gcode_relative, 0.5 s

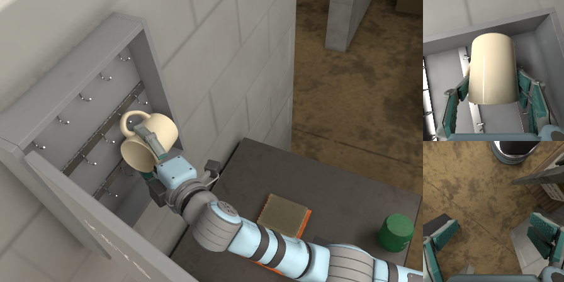R 553 -212 1003, 0 0 -100, 0 100 0, 120. L 496 729 1396, 92 37 -8, -15 17 -97, 77. Camera 8 651 1951, 63 -7 -77, -27 -95 -14

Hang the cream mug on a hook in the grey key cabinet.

T2 G91 G1 X0.7 Y-0.1 Z-5.1 A0.0 B0.0 C0.0 S67.5
